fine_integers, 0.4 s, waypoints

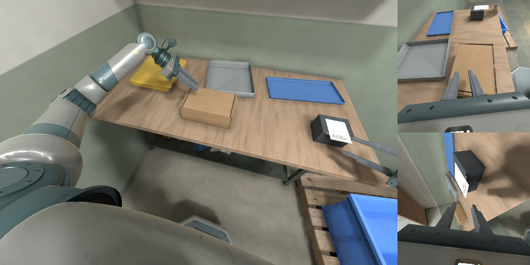R 591 -394 108, 57 74 -35, -50 -3 -87, 47. L 694 255 138, 23 -67 -70, -95 -32 0, 29. Base. Camera 124 25 582, 56 21 -80, 35 -94 0
59091,-39402,10826,-16759,9625,-1766,4731,69436,25481,13799,20690,-14850,8630,2863,0,0,0

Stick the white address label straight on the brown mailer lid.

60249,-39315,10106,-16763,9622,-1769,4731,69426,25470,13803,20688,-14854,8635,2863,-9,5,4
